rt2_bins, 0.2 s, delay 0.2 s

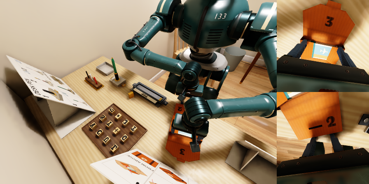R 330 78 16, -9 8 -99, 23 -97 -10, 44. L 502 141 32, -14 -4 -99, 28 -96 -1, 92. Base. Camera 802 174 570, -52 -46 -72, -60 79 -8

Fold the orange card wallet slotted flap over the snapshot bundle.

0 127 128 131 122 116 129 154 128 128 128 128 128 128 41 128 128 128
